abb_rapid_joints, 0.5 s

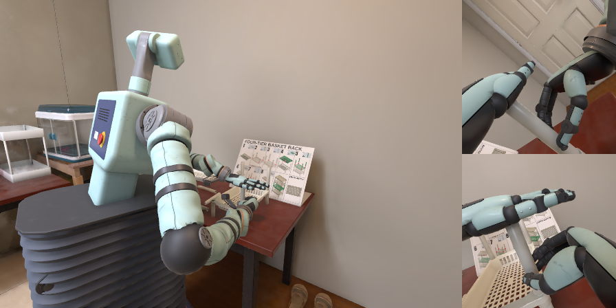R joints -12 50 -17 121 36 9 63, 400 -211 722, 36 88 -31, 93 -32 18, 12, tips 12 23 104, 19 50 105, 5 47 106. L joints 66 10 -74 100 16 -55 69, 405 -229 741, 24 -41 -88, -44 76 -48, 24, tips 47 -87 62, 22 -118 84, 3 -129 86. Torso joints 131. Base. Camera -162 -789 1109, 63 74 -24, 76 -65 2
T_ROB_R: MoveAbsJ [-11.8,50.2,-17.0,121.1,36.2,8.8,63.2], vmax, fine, tool0;
T_ROB_R: g_MoveTo 12.5;
T_ROB_R: Set_thumb [12.4,23.4,103.8];
T_ROB_R: Set_index [19.1,50.0,105.1];
T_ROB_R: Set_middle [5.0,47.0,105.9];
T_ROB_L: MoveAbsJ [65.7,10.4,-73.6,99.5,15.7,-55.2,68.6], vmax, fine, tool0;
T_ROB_L: g_MoveTo 23.5;
T_ROB_L: Set_thumb [46.6,-87.4,62.4];
T_ROB_L: Set_index [21.9,-118.4,84.2];
T_ROB_L: Set_middle [3.4,-128.6,85.5];
Set_torso [131.4];
Set_base [0.0,0.0,0.0];

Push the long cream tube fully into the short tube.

T_ROB_R: MoveAbsJ [-11.0,50.4,-17.5,120.2,36.2,9.4,63.4], vmax, fine, tool0;
T_ROB_R: g_MoveTo 0.3;
T_ROB_R: Set_thumb [13.7,39.3,98.6];
T_ROB_R: Set_index [18.6,43.0,102.9];
T_ROB_R: Set_middle [4.4,38.8,101.9];
T_ROB_L: MoveAbsJ [65.3,10.7,-74.9,97.5,12.5,-52.0,69.8], vmax, fine, tool0;
T_ROB_L: Set_thumb [47.7,-87.3,62.7];
T_ROB_L: Set_index [22.1,-120.4,81.0];
T_ROB_L: Set_middle [3.4,-128.5,85.6];
Set_torso [130.3];
